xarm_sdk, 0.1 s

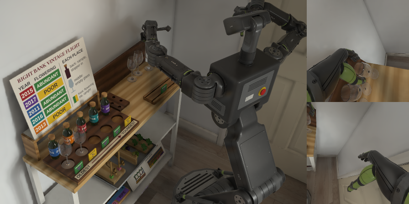R 365 -332 331, 0 0 -100, 96 -27 0, 96, tips 15 -12 123, 21 106 124, 4 106 125, -13 107 122, -28 104 102. L 701 14 156, 1 0 -100, -88 48 -1, 64, tips 15 -6 125, 24 -86 125, 6 -86 126, -10 -40 66, -21 -39 59. Base. Camera -748 1101 1256, 60 -47 -65, -59 -81 4
right.set_servo_cartesian([365.1, -331.8, 330.6, 179.9, -0.1, 74.4])
right.set_gripper_position(850)
right.move_thumb(15.0, -12.0, 123.1)
right.move_index(21.1, 105.7, 124.2)
right.move_middle(4.0, 106.3, 125.3)
right.move_ring(-12.5, 106.7, 121.6)
right.move_little(-28.1, 104.4, 102.2)
left.set_servo_cartesian([701.3, 13.7, 156.0, -179.5, 0.1, -118.5])
left.set_gripper_position(567)
left.move_thumb(14.8, -6.5, 124.7)
left.move_index(23.8, -85.5, 125.4)
left.move_middle(6.3, -85.5, 125.5)
left.move_ring(-10.0, -40.3, 65.7)
left.move_little(-21.5, -39.4, 59.5)
base.move(0.0, 0.0, 0.0)

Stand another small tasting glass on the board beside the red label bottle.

right.set_servo_cartesian([365.1, -332.4, 330.5, 179.9, 0.0, 74.3])
left.set_servo_cartesian([701.4, 13.4, 141.5, -179.5, 0.0, -118.5])
left.set_gripper_position(511)
left.move_thumb(14.8, -9.4, 124.7)
left.move_index(23.8, -80.7, 125.4)
left.move_middle(6.3, -80.7, 125.5)
left.move_ring(-10.2, -40.1, 65.5)
left.move_little(-21.4, -39.6, 59.7)
base.move(-0.1, 0.1, 0.0)
